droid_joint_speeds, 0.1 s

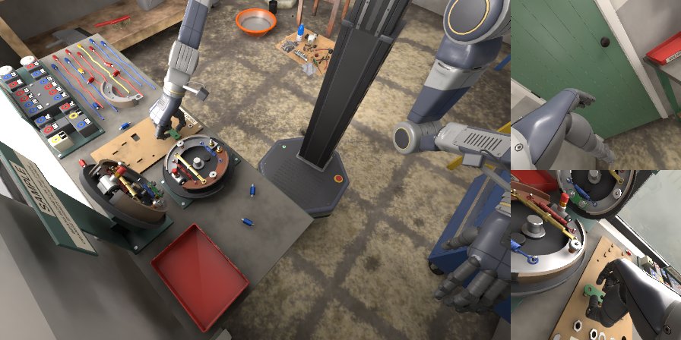R joints 83 65 -112 100 32 -46 49, 466 -342 14, 0 0 -100, 99 -14 0, 12, tips 17 28 106, 17 66 107, 7 43 74, -10 41 65, -22 40 59. L joints 58 17 -12 114 39 -86 -32, 442 404 164, 29 0 -96, -96 0 -29, 96, tips 15 12 123, 21 -106 124, 4 -106 125, -13 -107 122, -28 -104 102. Torso joints 602. Base. Camera 700 138 640, -40 -27 -88, -59 81 2

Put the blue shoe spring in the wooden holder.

[0.00, 0.18, 0.14, 0.19, 0.21, -0.16, -0.03, 0.92, 0.000, -0.020, -0.010, 0.000, 0.020, -0.010, 0.000, 0.000, 0.000, 0.000, 0.000, 0.000, 0.000, 0.000, 0.000, 0.00, 0.00, 0.00, 0.00, 0.00, 0.00, 0.00, 0.00, 0.000, 0.000, 0.000, 0.000, 0.000, 0.000, 0.000, 0.000, 0.000, 0.000, 0.000, 0.000, 0.000, 0.000, 0.000, 0.001, 0.000, 0.000, 0.00]
